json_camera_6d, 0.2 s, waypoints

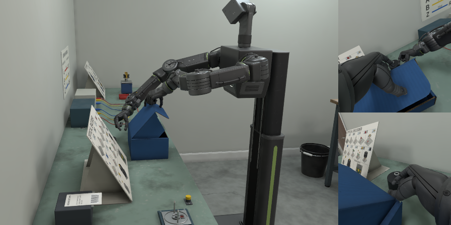R -240 84 1813, 24 85 -46, -88 -2 -48, 7, tips 12 26 104, 13 54 105, 6 37 62, -8 34 55, -18 33 49. L -83 -36 1773, -19 81 55, 97 8 21, 45, tips 13 1 104, 13 -77 105, 6 -37 62, -8 -33 55, -18 -34 49. Base. Camera 655, 2 -96 -26
{"right": {"position": [-0.240, 0.084, 1.813], "rotation": [0.416, -0.521, -0.746, -0.878, -0.018, -0.478], "gripper": 0.007, "thumb": [0.012, 0.026, 0.104], "index": [0.013, 0.054, 0.105], "middle": [0.006, 0.037, 0.062], "ring": [-0.008, 0.034, 0.055], "little": [-0.018, 0.033, 0.049]}, "left": {"position": [-0.083, -0.036, 1.773], "rotation": [-0.123, -0.573, 0.810, 0.974, 0.085, 0.208], "gripper": 0.045, "thumb": [0.013, 0.001, 0.104], "index": [0.013, -0.077, 0.105], "middle": [0.006, -0.037, 0.062], "ring": [-0.008, -0.033, 0.055], "little": [-0.018, -0.034, 0.049]}, "base": [0.000, 0.000, 0.000]}

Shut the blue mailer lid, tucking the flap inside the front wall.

{"right": {"position": [-0.239, 0.085, 1.813], "rotation": [0.415, -0.520, -0.746, -0.879, -0.018, -0.476], "gripper": 0.010, "thumb": [0.012, 0.023, 0.104], "index": [0.013, 0.055, 0.105], "middle": [0.006, 0.036, 0.062], "ring": [-0.008, 0.034, 0.054], "little": [-0.018, 0.033, 0.049]}, "left": {"position": [-0.080, -0.010, 1.780], "rotation": [-0.068, -0.569, 0.819, 0.939, 0.242, 0.246], "gripper": 0.031, "thumb": [0.012, -0.003, 0.105], "index": [0.013, -0.077, 0.106], "middle": [0.006, -0.037, 0.062], "ring": [-0.009, -0.034, 0.055], "little": [-0.018, -0.034, 0.049]}, "base": [0.000, 0.000, 0.000]}
